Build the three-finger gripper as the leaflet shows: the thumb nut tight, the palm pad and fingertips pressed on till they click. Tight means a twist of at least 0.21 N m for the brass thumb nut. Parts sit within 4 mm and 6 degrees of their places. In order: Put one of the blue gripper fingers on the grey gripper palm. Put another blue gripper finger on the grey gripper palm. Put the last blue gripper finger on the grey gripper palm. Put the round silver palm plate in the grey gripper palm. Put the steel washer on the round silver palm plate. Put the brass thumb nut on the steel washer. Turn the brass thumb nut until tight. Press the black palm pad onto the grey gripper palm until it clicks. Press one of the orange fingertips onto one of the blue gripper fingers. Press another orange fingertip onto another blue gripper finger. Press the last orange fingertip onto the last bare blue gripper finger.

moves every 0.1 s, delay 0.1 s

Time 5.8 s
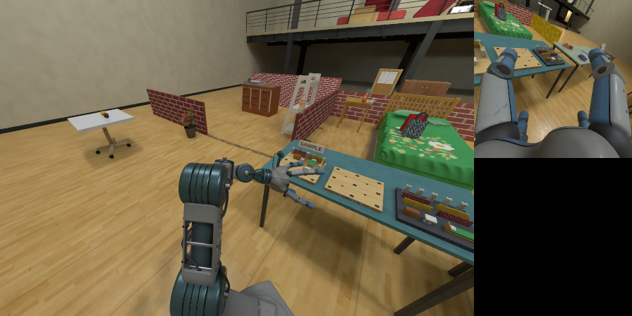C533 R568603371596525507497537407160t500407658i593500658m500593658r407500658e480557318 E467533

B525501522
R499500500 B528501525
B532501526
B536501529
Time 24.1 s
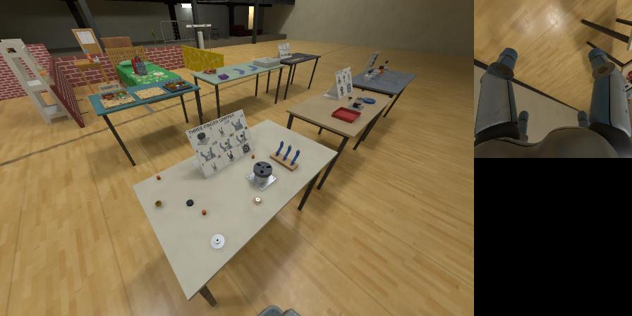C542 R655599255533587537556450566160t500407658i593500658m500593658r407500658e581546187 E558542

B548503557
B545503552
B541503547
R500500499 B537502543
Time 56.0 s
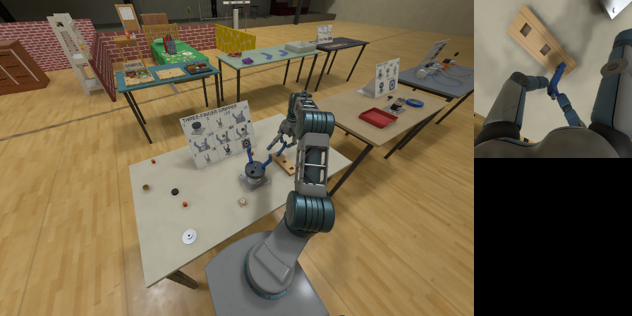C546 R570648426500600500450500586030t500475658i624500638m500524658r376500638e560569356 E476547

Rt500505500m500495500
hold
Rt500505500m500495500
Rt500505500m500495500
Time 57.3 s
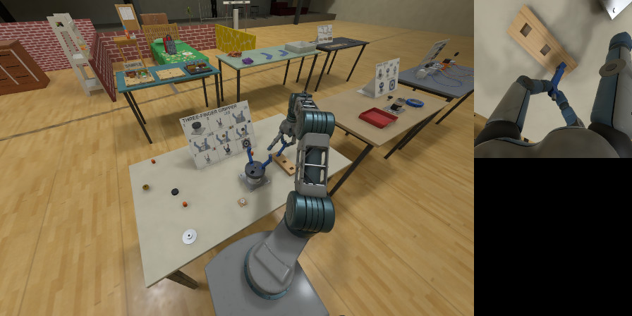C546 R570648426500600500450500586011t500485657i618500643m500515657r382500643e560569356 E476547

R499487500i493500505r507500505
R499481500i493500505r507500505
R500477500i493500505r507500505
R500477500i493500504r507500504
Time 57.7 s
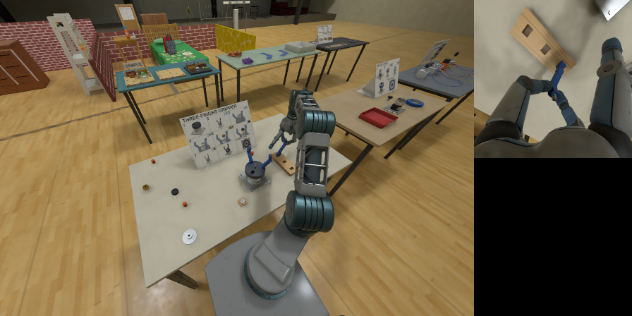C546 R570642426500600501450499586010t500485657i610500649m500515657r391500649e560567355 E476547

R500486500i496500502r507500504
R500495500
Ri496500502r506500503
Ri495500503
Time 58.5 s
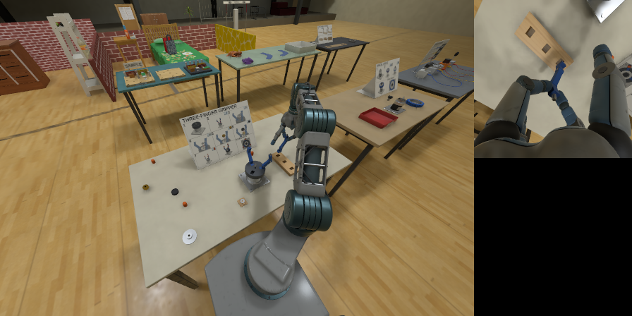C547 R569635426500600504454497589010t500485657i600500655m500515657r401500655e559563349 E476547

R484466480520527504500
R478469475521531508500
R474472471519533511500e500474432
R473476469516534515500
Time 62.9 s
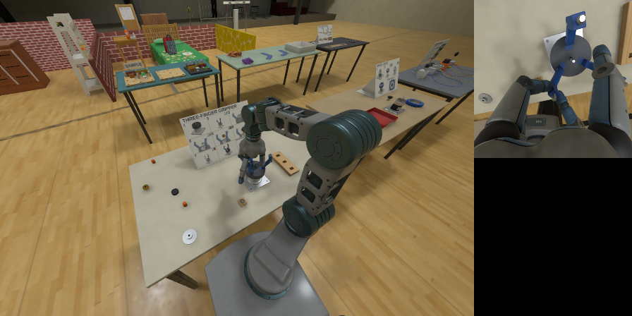C546 R515631368501600498587498451010t500485657i600500655m500515657r403500656e549544310 E476547

hold
Rt500506497m500487493
Rt500501499m500497498
Rt500499500m500502500
Rt500497500m500504500
Rt500494500i503500498m500507500r497500498
Rt500492500i513500492m500508500r486500493
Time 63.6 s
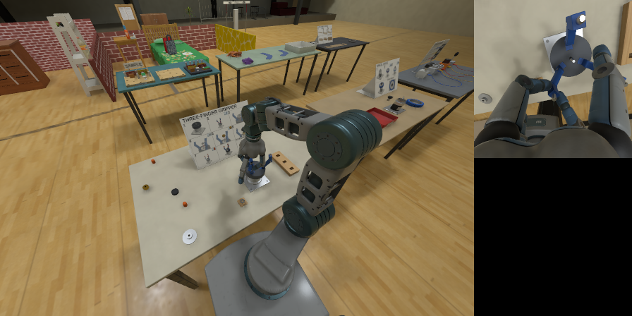C546 R515631368501600498587498451018t500482657i600500655m500519657r403500656e549544310 E476547

Rt500495500i514500491m500505500r485500491
Ri514500490r482500489
R500497500i513500490r486500490
R500486500i510500492r489500491
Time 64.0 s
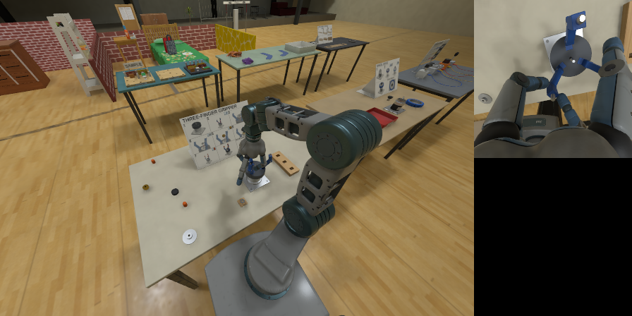C546 R515631367501600498587498451028t500477657i616500644m500524657r383500644e550544310 E476547

R500475500t500498500i507500494m500502500r493500494
R500467500
R498467500501499501500i502500498
R493473500504495503500m500501500
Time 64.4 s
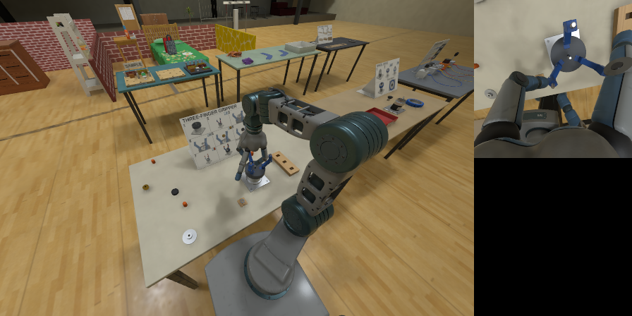C546 R514618367500600499588499452031t500475657i623500639m500525657r376500638e551544307 E476547

R483482498509489506500
R464493493514481510500t500499501
R448501488517474513500
R440506482517470513500
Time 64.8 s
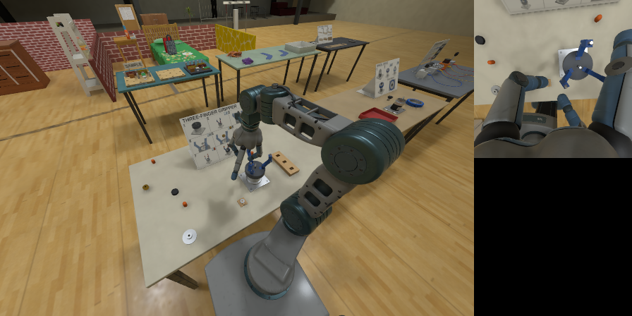C546 R500614366486598515596518477033t500474658i624500638m500526657r376500638e556544300 E476547

R440509477516468511500
R442512472514467508500
R445515467511467505500
R449517462509466502500
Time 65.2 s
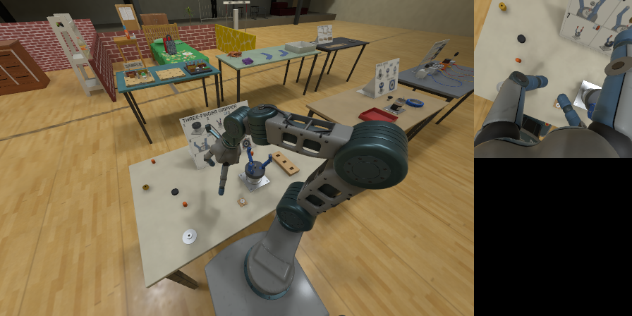C546 R475619354466591522592528527033t500474658i624500638m500526657r376500638e558546302 E476547

R452519457508466500500
R457521453507466497500
R463524450505466493500
R469526448503466490500
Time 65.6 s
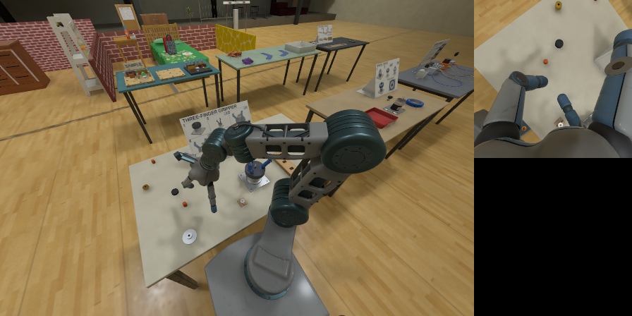C546 R457627335461591513568519571033t500474658i624500638m500526657r376500638e549545311 E476547

R475529447502467487500
R481534448501468484500
R485540452501470481500
R490545461501473480500e430507496
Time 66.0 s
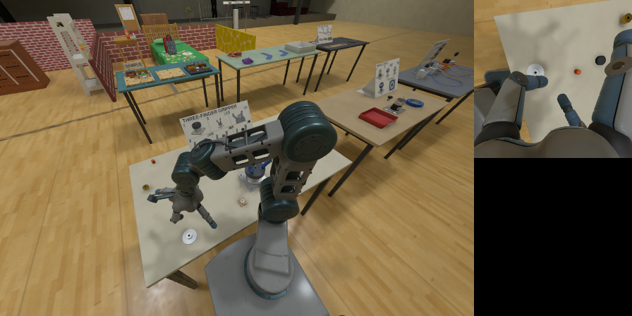C546 R449642313480598501531505595033t500474658i624500638m500526657r376500638e525544315 E476547

R494546472501478481500e435512492
R499538485500487488500
R499527495500494495500
R500513500
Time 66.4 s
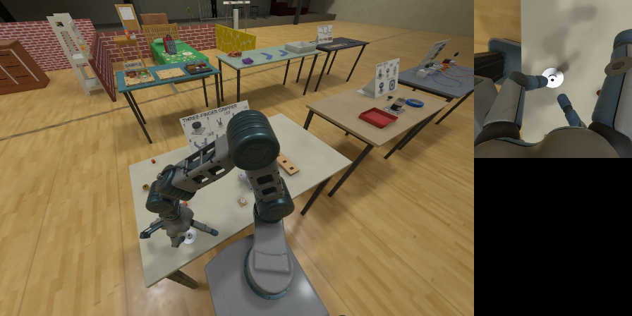C546 R448658305500600500510500600033t500474658i624500638m500526657r376500638e504548313 E476547

R501503500500500500500
hold
R500500500
hold
R501506502
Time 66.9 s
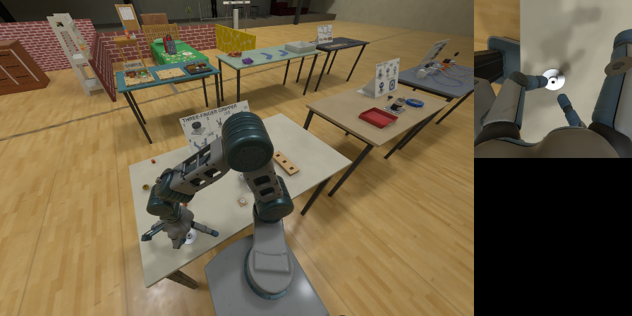C546 R448659305500600500510500600033t500474658i624500638m500526657r376500638e503549313 E476547

R502514503
R502520503
R501521501
R500517500
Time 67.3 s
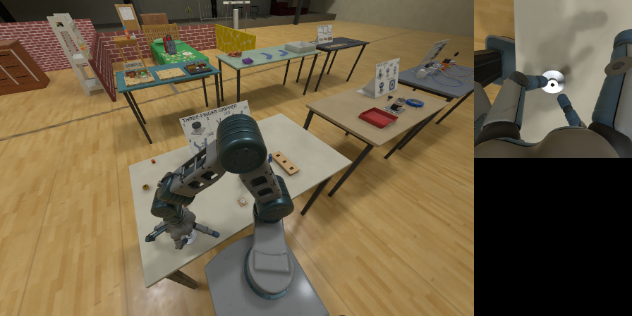C546 R448666306500600500510500600033t500474658i624500638m500526657r376500638e499550312 E476547

R500512500
R500507500
R500504500
hold
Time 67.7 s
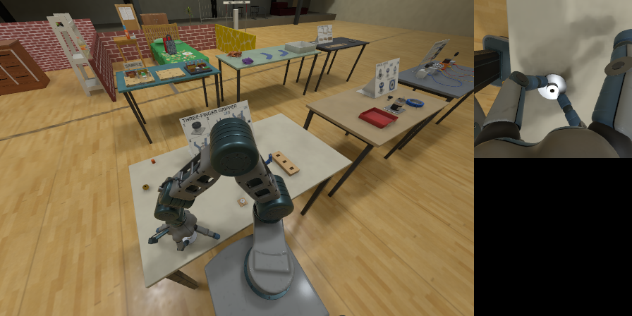C546 R448670306500600500510500600033t500474658i624500638m500526657r376500638e497552312 E476547

hold
Rt500505500m500495500
hold
Rt500505500
Rt500505500m500495500
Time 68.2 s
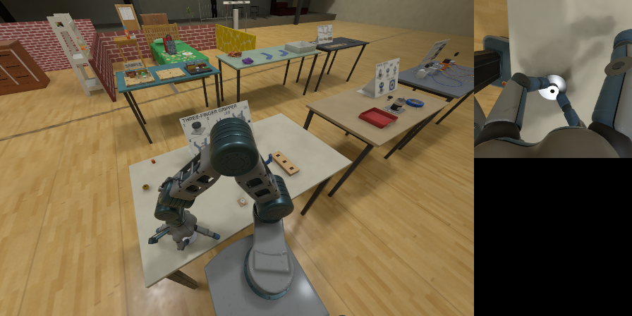C546 R448670306500600500510500600024t500479658i624500638m500522657r376500638e497552312 E476547

Rt500505500m500495500
Rt500505500
Rt500502499m500497499
R501501501t500505497i498500502m500493496r502500502
Rt500507495i495500505m500488493r506500505
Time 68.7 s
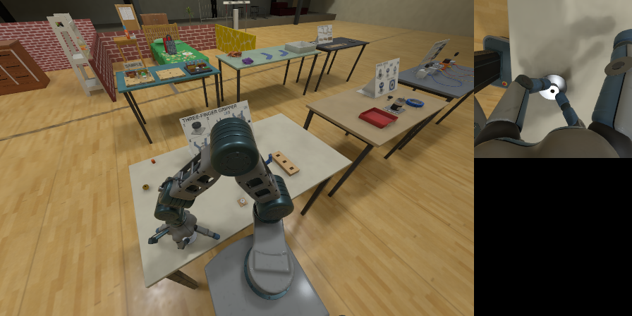C546 R448670306500600500510500600019t500481658i623500638m500519658r376500639e497552312 E476547

Rt500508496i493500506r507500506
R500499500i493500505m500488494r507500506
R500496500i493500505r507500505
R500493500i493500505r507500505
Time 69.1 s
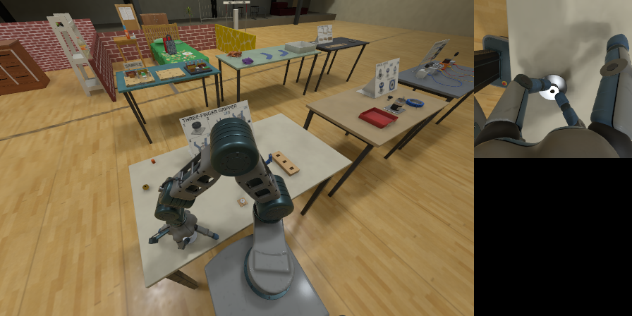C546 R448669306500600500510500600017t500482657i615500645m500518657r384500645e497551312 E476547

R500487500i493500505r507500505
R500481500i493500505r507500505
R500476500i493500504r507500505
R500478500i493500504r505500503
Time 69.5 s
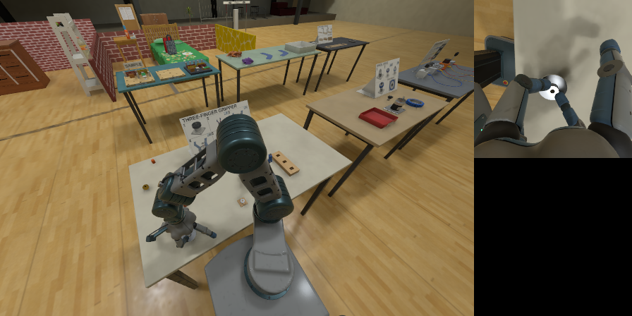C546 R448662306500600500510500600017t500482657i607500651m500518657r393500651e502549313 E476547

R500488500i492500504r501500501
Ri493500504r497500498
hold
hold
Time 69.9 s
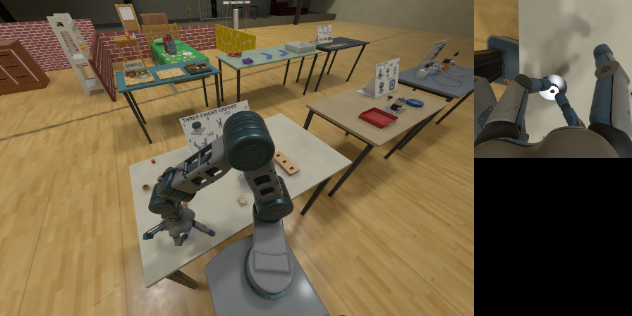C546 R448659306500600500510500600017t500482657i599500655m500518657r393500651e504548313 E476547

R500484504500502505500
R500468510500504511500t500506497i498500501m500491496r499500499
R502459524500506516500t500505498i499500500m500492497
R503458537501508518500i500500499m500493497
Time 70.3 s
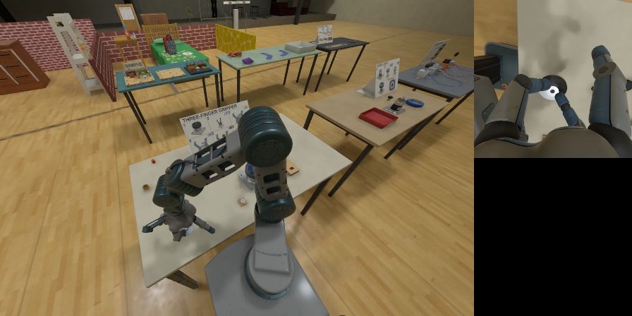C546 R448648311486599500515502599018t500482657i598500656m500519657r391500650e518545315 E476547

R506461547503509517500t500504498i503500499m500493497r498500498
R510465551505510515500i505500498r497500498
R515470554505510512500t500504499i505500498m500494498r497500497
R519474554505511510500i505500497r497500498
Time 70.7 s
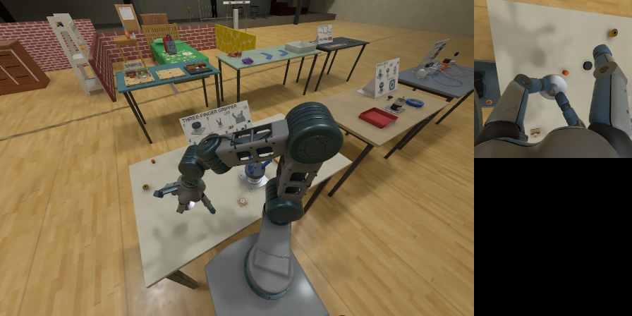C546 R451633332465593509528501596018t500482657i602500654m500519657r389500649e540544313 E476547

R525477553505511507500t500503499
R531480551505511504500i504500498m500494497r502500501
R536482549504511501500i503500498r500500499
R540483546502511499500r499500499
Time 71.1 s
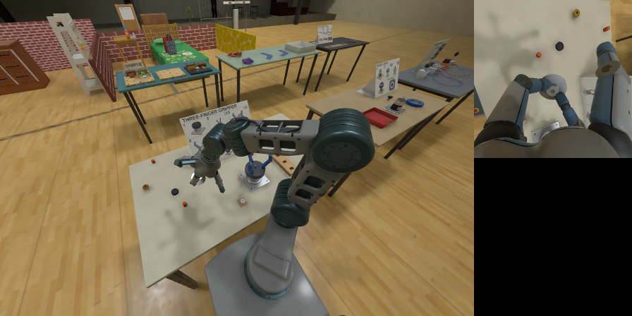C546 R464624354460589521543498590018t500481657i606500651m500519657r389500648e550544307 E476547

R545485542500511496500i502500499r502500501
R548487539499511494500r504500502
R552488534497511492500i501500499
R554490530495511490500
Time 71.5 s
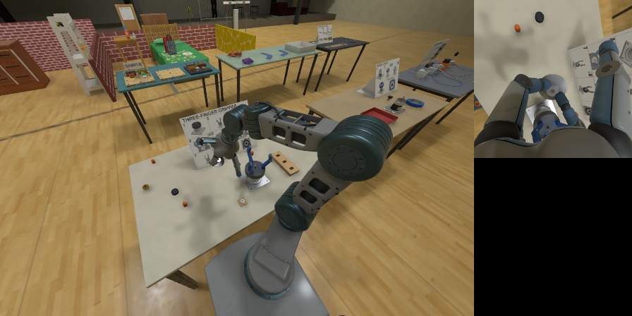C546 R485618371471592525556496583018t500481657i608500650m500519657r391500649e552544304 E476547

R557492525493510489500
R558493521491509488500
R558495516488509487500e495499517
R554499512486509488500
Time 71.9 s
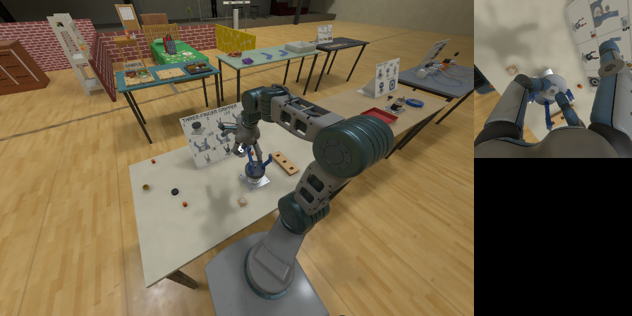C546 R510615380489598515566496575018t500481657i608500650m500519657r392500650e551544307 E476547

R540507507487507490500
R523515504489504493500
R509527501494502496500
R502535500498501498500
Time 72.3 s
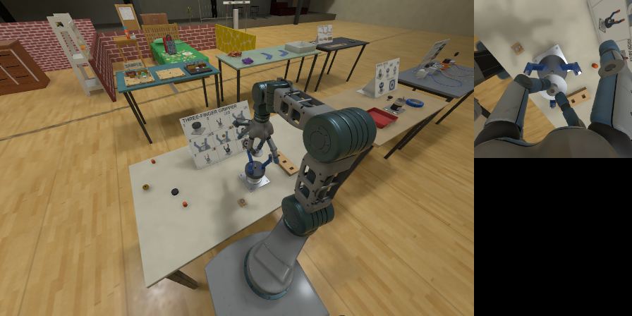C546 R522621382499600500571501570018t500481657i608500650m500519657r392500650e548545315 E476547

R500533499
R499527500
R500522500
R500518500
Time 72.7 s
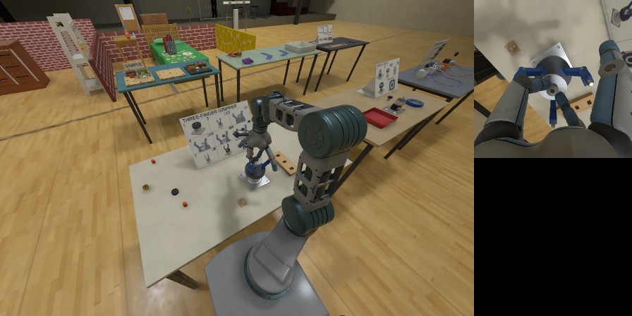C546 R522634382500600500571500570018t500481657i608500650m500519657r392500650e547546318 E476547

R500511500
hold
hold
hold
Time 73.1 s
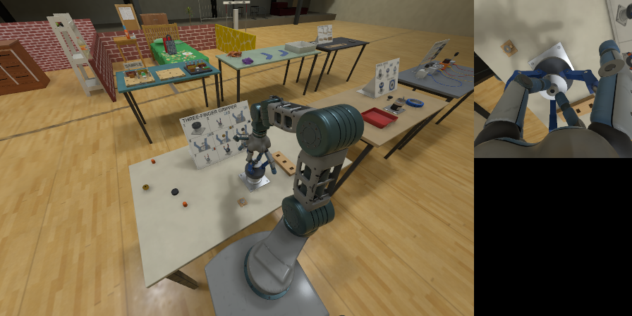C546 R522636382500600500571500570018t500481657i608500650m500519657r392500650e547546319 E476547

R500500500
R500502500
R500503500
R500504500
R500504500
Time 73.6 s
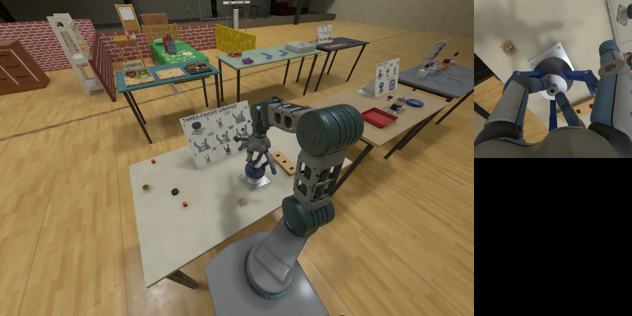C546 R522638382500600500571500570018t500481657i608500650m500519657r392500650e547546319 E476547

R500505500
R500505500
R500505500
R500505500
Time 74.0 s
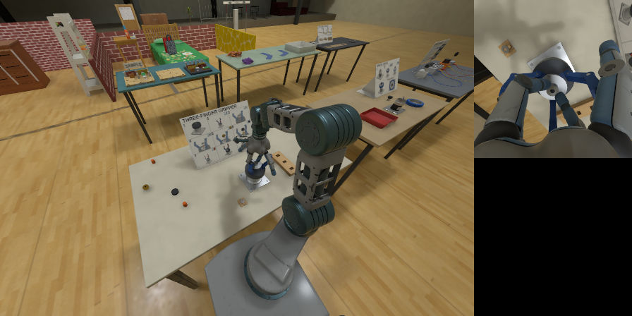C546 R522640382500600500571500570018t500481657i608500650m500519657r392500650e546546320 E476547

R500506500
R500506500
R500505500
R500505500
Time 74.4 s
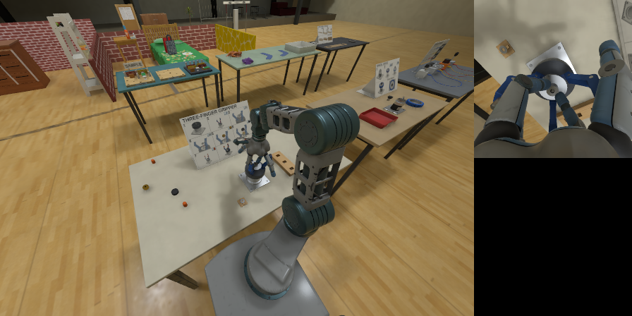C546 R522642382500600500571500570018t500481657i608500650m500519657r392500650e546546321 E476547

R500505500
R500505500
R500505500
R500505500
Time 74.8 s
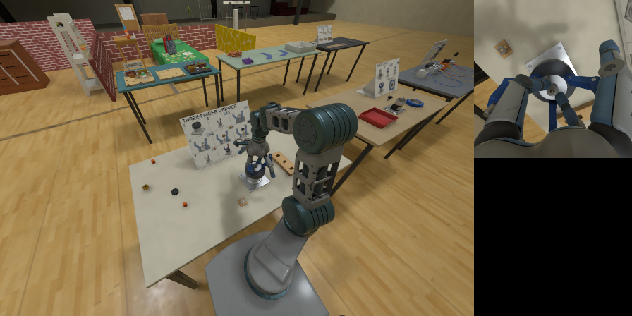C546 R522645382500600500571500570018t500481657i608500650m500519657r392500650e546547322 E476547

R500504500
R500503500
hold
hold
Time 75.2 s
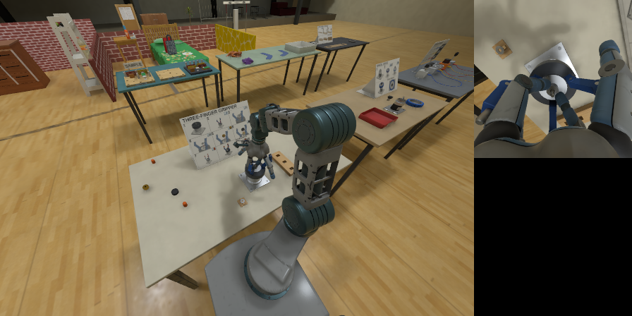C546 R522646382500600500571500570018t500481657i608500650m500519657r392500650e545547323 E476547

hold
Rt500502499m500498499
Rt500499500m500501500
Rt500498500m500502500
Rt500496500m500504500
hold
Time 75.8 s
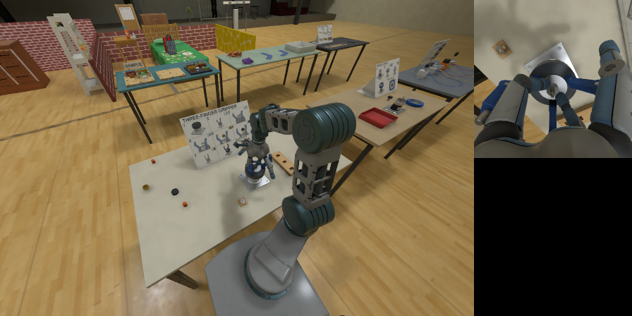C546 R522646382500600500571500570022t500480657i608500650m500521657r392500650e545547323 E476547

Rt500497500m500502500
hold
Rt500497501
R500494499
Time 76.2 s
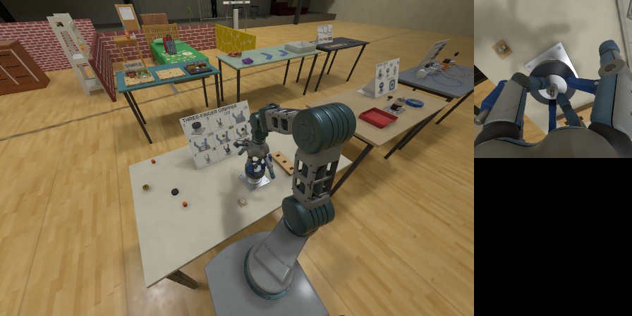C546 R522646382500600500571500570026t500478657i608500650m500523657r392500650e545547323 E476547

R500483499
R499474499
R500471500t500501500
R500471500t500500499i503500498m500501500r497500498
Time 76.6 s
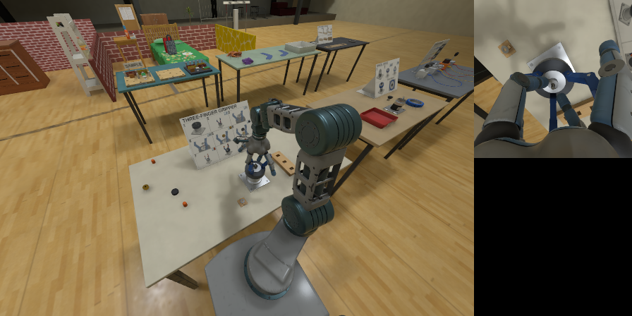C546 R522637382500600500571500570028t500476658i608500650m500523657r392500650e547546319 E476547

R500471500i509500494r492500495
R497468498502500501500t500499500i510500493r491500494
R494461493506501503500i509500493m500501500r491500494
R488461481509501505500i508500494r492500494
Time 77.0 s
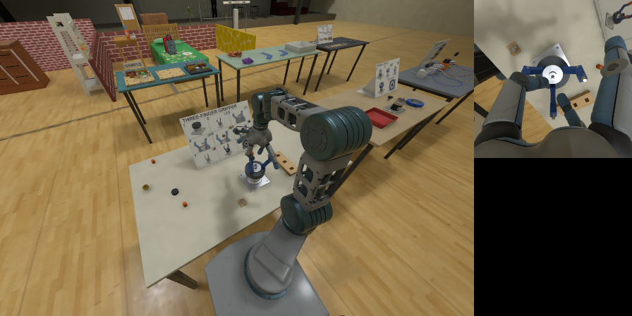C547 R521622380498600504571498570030t500475658i617500643m500524657r384500644e549544311 E476547

R478470465510502507500r493500495e524500456
R472488454507502507500i504500497r495500496e528503459
R473507448503502506500i502500498
R478526450499502503500
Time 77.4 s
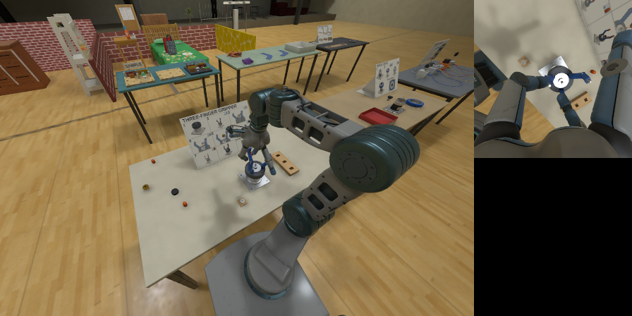C546 R511616364489598516574497567030t500475658i623500639m500525657r376500639e560545295 E476547

R483541455494502499500
R489552464491502496500
R493559475490502494500
R496560484491501494500
